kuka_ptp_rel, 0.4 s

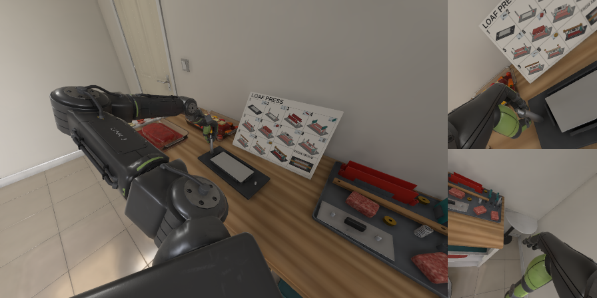R joints 155 72 -91 123 -68 107 -126, 278 -287 365, 0 0 -100, 100 0 0, 96, tips 15 -12 123, 21 106 124, 4 106 125, -13 107 122, -28 104 102. L joints 63 132 -83 100 107 -37 -4, 187 679 97, -1 2 -100, -87 -50 0, 7, tips 16 -31 124, 22 -57 126, 6 -49 123, -10 -43 56, -22 -42 51. Torso joints 397. Base. Head 71 37. Camera 46 82 500, 26 75 -60, 94 -33 0

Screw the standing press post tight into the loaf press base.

R: PTP_REL {A1 -0.07, A2 0.05, A3 -0.05, A4 -0.05, A5 -0.09, A6 -0.04, A7 -0.11}
L: PTP_REL {A1 10.86, A2 -3.96, A3 -1.74, A4 -9.10, A5 10.60, A6 -13.58, A7 -28.88}
L: GRIP(0.0)
L: SET_thumb({thumb_x 0.3, thumb_y -5.5, thumb_z -3.4})
L: SET_index({index_x -0.8, index_y 3.3, index_z -2.2})
L: SET_middle({middle_x 0.2, middle_y 1.4, middle_z -0.9})
